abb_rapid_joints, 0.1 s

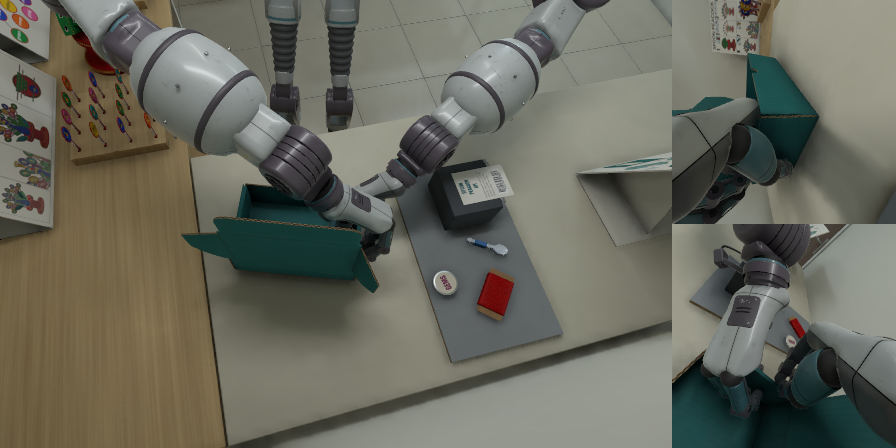R joints 88 18 -97 75 89 -37 -39, 765 140 913, 27 0 -96, 4 100 1, 0, tips 20 53 151, 30 65 154, 6 62 154. L joints 55 47 -67 96 62 -23 -66, 740 137 850, 73 -2 -68, 2 100 0, 5, tips 20 -46 153, 29 -71 154, 6 -72 154. Torso joints 546. Base. Camera 1036 75 1633, -40 2 -92, -4 100 4
T_ROB_R: MoveAbsJ [88.1,17.8,-96.8,75.2,89.1,-36.7,-38.9], vmax, fine, tool0;
T_ROB_R: g_MoveTo 0.0;
T_ROB_R: Set_thumb [20.0,52.7,150.9];
T_ROB_R: Set_index [30.4,65.1,154.0];
T_ROB_R: Set_middle [5.8,62.1,153.5];
T_ROB_L: MoveAbsJ [54.5,47.2,-66.7,96.0,62.4,-22.8,-65.7], vmax, fine, tool0;
T_ROB_L: g_MoveTo 4.9;
T_ROB_L: Set_thumb [20.2,-46.4,153.0];
T_ROB_L: Set_index [29.4,-71.2,154.4];
T_ROB_L: Set_middle [6.1,-72.2,154.2];
Set_torso [546.3];
Set_base [0.0,0.0,0.0];

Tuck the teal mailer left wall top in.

T_ROB_R: MoveAbsJ [87.7,17.6,-96.7,74.5,89.4,-36.6,-39.8], vmax, fine, tool0;
T_ROB_R: Set_thumb [21.0,52.7,150.9];
T_ROB_R: Set_index [30.4,66.1,154.0];
T_ROB_R: Set_middle [5.8,62.0,154.5];
T_ROB_L: MoveAbsJ [55.6,46.7,-67.1,95.6,63.7,-23.5,-66.4], vmax, fine, tool0;
T_ROB_L: g_MoveTo 0.0;
T_ROB_L: Set_thumb [20.2,-45.4,153.0];
T_ROB_L: Set_index [29.4,-72.2,154.4];
T_ROB_L: Set_middle [6.1,-73.2,154.2];
Set_base [0.0,0.1,0.0];
